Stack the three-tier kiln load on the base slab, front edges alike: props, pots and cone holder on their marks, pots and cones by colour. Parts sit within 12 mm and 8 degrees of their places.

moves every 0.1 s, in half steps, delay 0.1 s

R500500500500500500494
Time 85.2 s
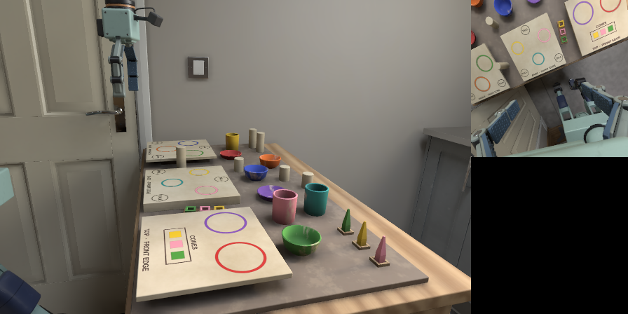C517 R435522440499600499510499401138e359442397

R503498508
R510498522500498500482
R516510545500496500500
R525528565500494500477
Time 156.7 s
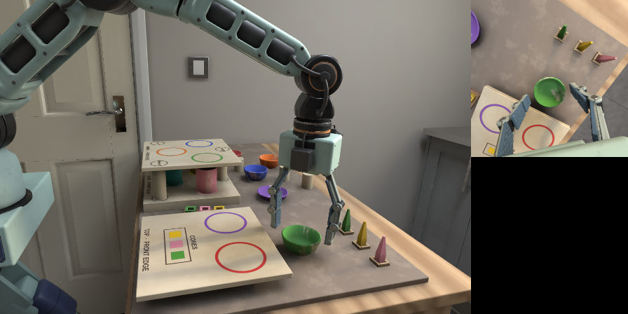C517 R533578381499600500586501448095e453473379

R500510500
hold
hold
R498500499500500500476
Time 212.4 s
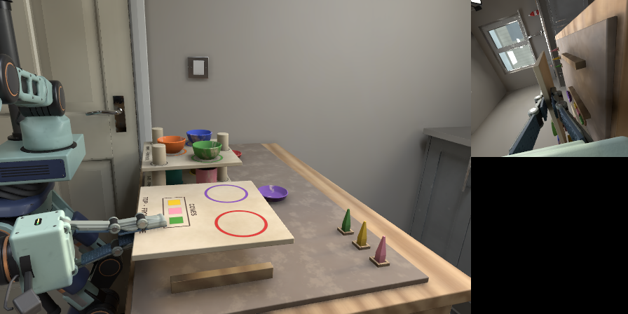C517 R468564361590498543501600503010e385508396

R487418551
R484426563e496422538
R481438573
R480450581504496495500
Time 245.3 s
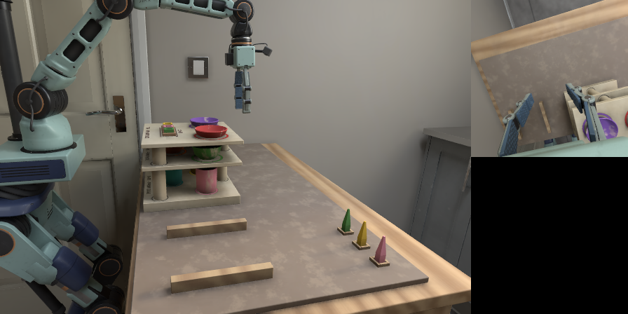C517 R506536505504600501524500403081e418463481

B497491500
B497488500
B496485501
B496483501
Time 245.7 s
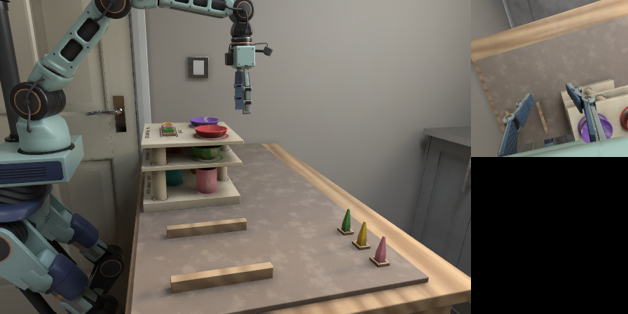C517 R506536501504600501524500403081e418463477

B495481500
B494479500
B494475501
B493473501
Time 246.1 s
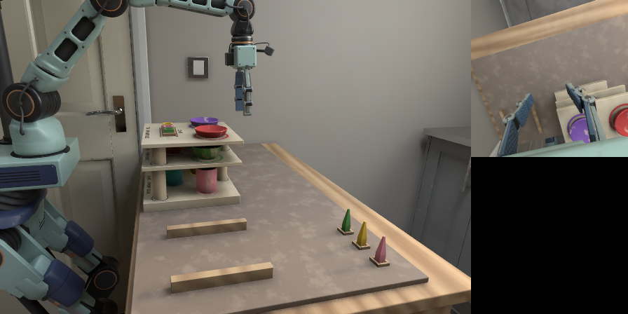C517 R507536493504600501524500403081e418463469

B493471501
B492470500
B492469500
B491467501
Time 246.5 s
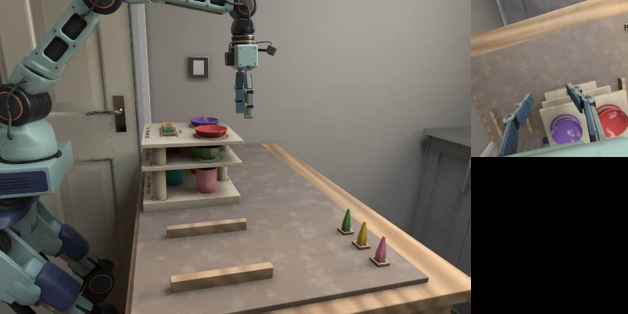C517 R507536479504600501525500403081e419463453

B491465501
B490463501
B490462501
B490462501
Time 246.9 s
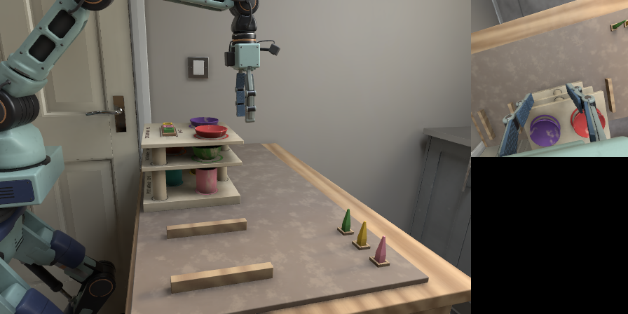C517 R507536465504600501525500403081e419463441

B490461501
B490461501
B490461501
B490461501
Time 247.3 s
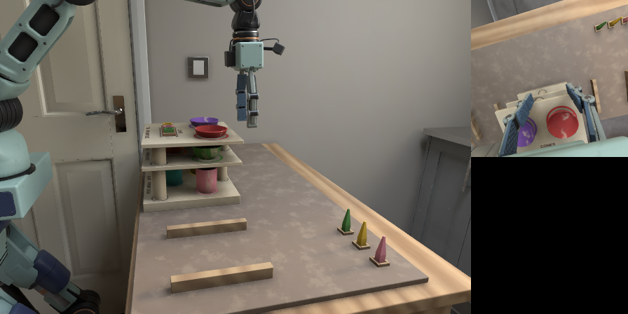C517 R508536448504600501525500403081e420463423

B490460501
B490460501
B490461500
B489461500
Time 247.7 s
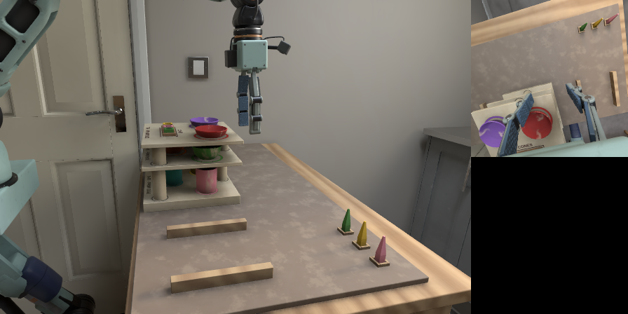C517 R509536430504600501525500403081e421463406

B490462501
B490463501
B491464501
B491465501
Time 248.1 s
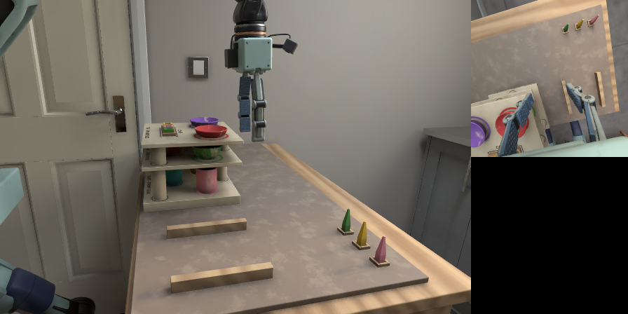C517 R509536413504600501526500403081e422463389

B491467501
B492469501
B492470501
B493471500
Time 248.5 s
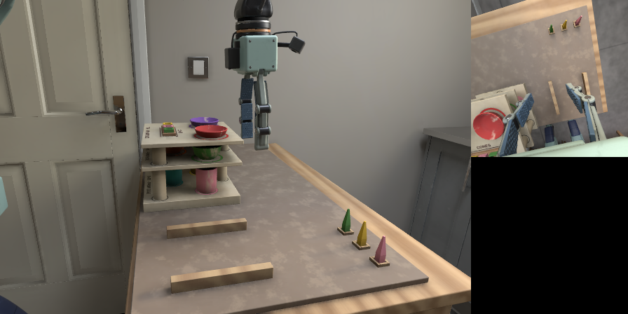C517 R510536399504600501526500403081e422463374

B493474500
B494477501
B494479501
B495481500
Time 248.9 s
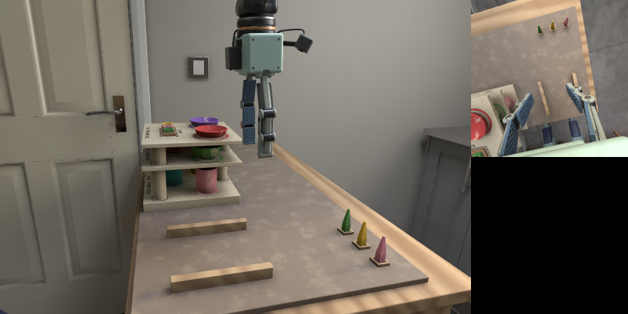C517 R510536387504600501526500403081e423463362

B496483500
B497485500
B497488501
B497491500
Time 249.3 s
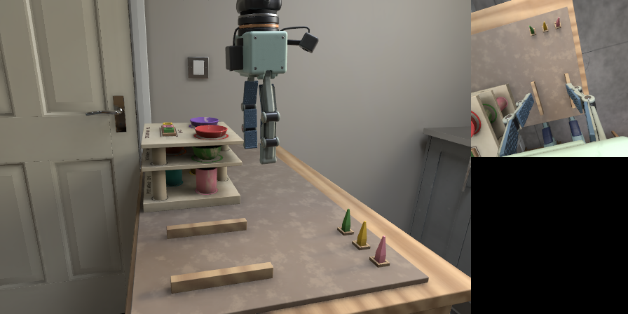C517 R511536380504600501526500403081e423463354

B498494500
hold
hold
hold
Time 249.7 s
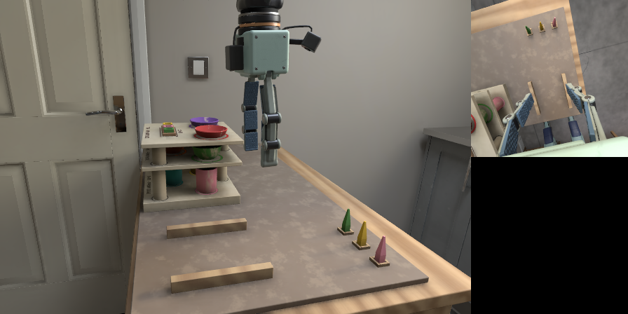C517 R511536377504600501526500404081e423463351

hold
hold
R517498501501500494494
R538500504504500486479
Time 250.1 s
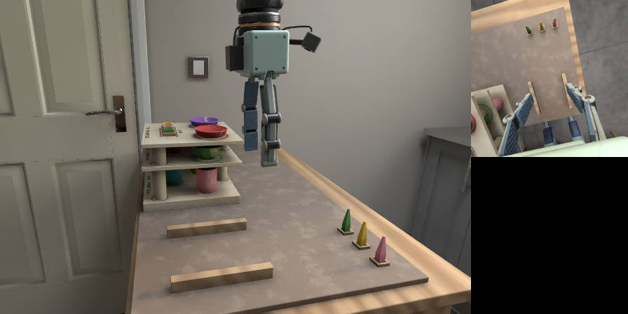C517 R511536377504600501526500404081e423463351

R566518509507502477500
R587538512508502468478
R595550513510502465500
R595554513510502465481
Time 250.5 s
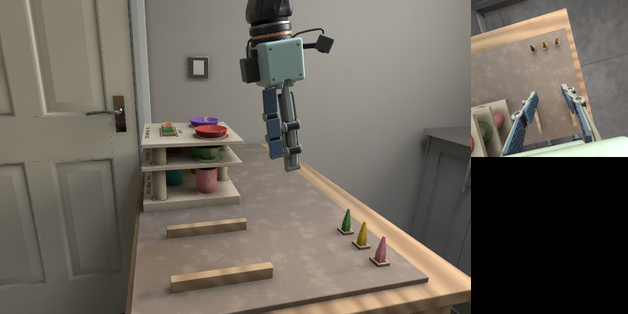C517 R524540379520598505525500403054e425465351

R592562512508502468500
R589568513506502472491
R582576514506500478500
R570578515503500484500
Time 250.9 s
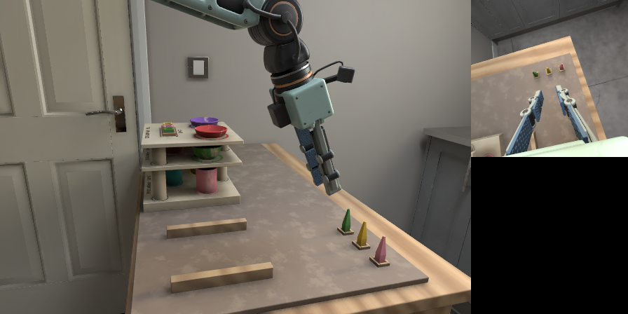C517 R544554382541591511524501403031e432472351

R554570512
R536554508
R518528504502500496500
R505510503
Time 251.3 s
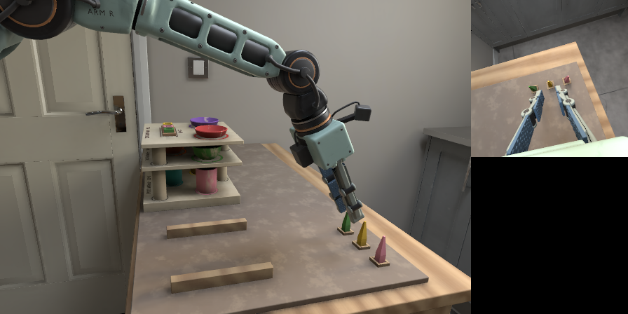C517 R556568384546588512524500403031e441484354

hold
hold
hold
R511516501
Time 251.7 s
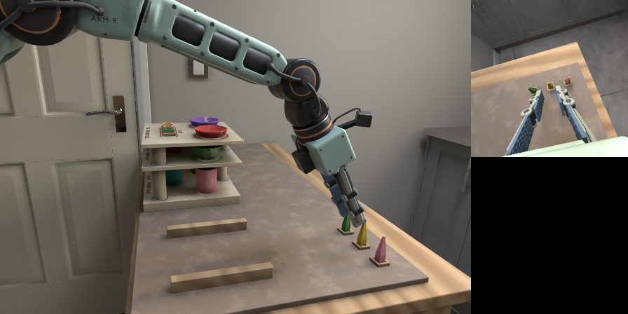C517 R556569384547587512524501403031e441484354

R522534501
R529552505
R530552507
R523540508
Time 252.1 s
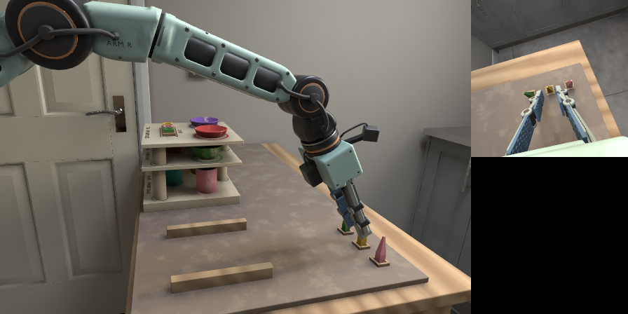C517 R561577385547587512524501403031e445491355

R512522503
R504508500
hold
hold
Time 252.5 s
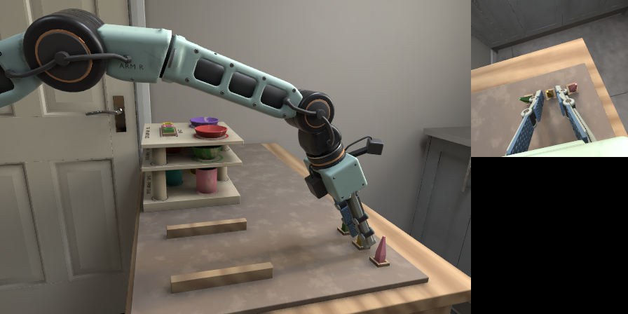C517 R563582386547587512524501403031e447498356

R500500500500500500478
hold
hold
hold
hold
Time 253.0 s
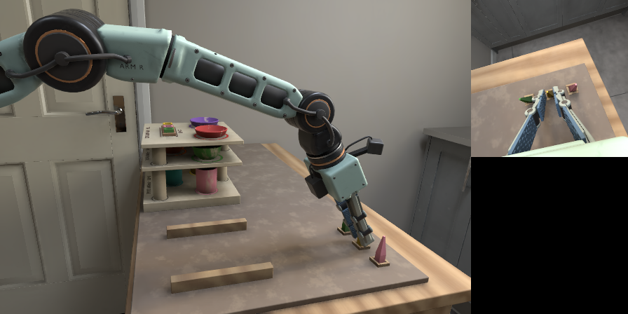C517 R563582386547587512524501403013e447498356

hold
hold
R500500500500500500496
hold
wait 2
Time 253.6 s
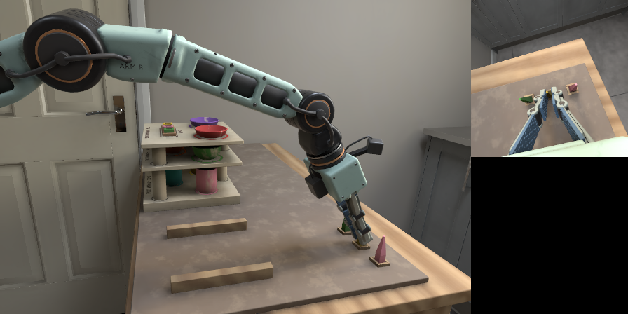C517 R563582386547587512524501403012e447498356

hold
R500484500
R500464500
R495434502
R490414507
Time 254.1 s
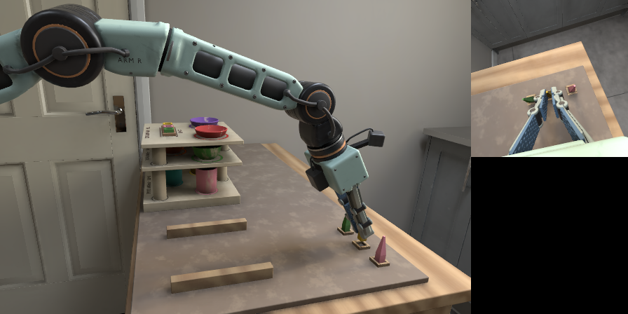C517 R563576386547587512524501403012e447497356

R478404514
R468402521
R455406530
R446416536
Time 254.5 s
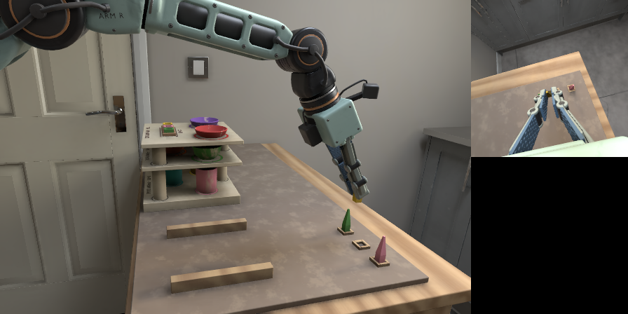C517 R558555389548587512524501403012e441486357

R436428543
R428436546
R422448550e441438508
R418458552e441444508
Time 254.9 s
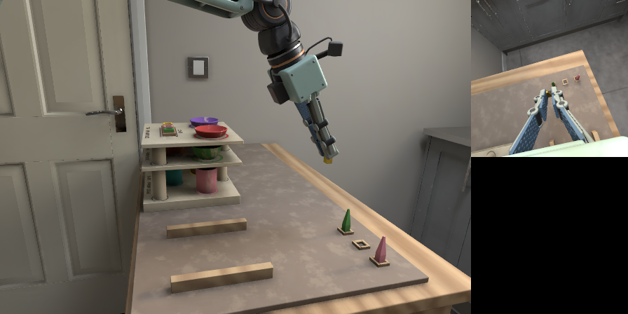C517 R544540399548587512524500403012e429470359

R414466557
R414472557
R411480558
R411484558
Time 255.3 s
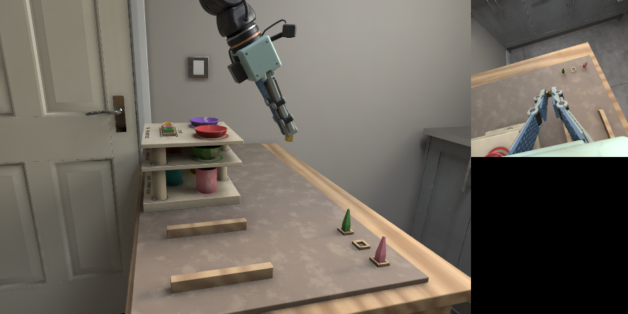C517 R525533411548587512524500403012e415458362

R411488558
R411492558
R409494559
R408494561
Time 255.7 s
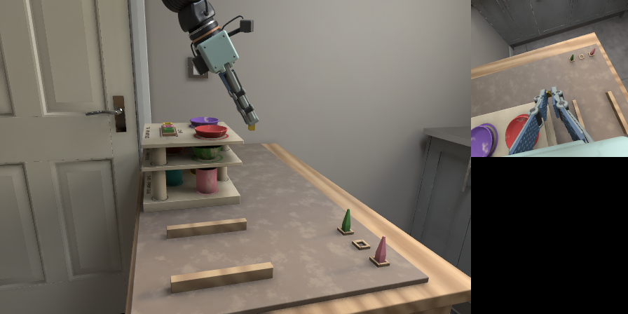C517 R505530423548587512524500403012e403451365

R409496559
R409498557
R409498557
R409498559
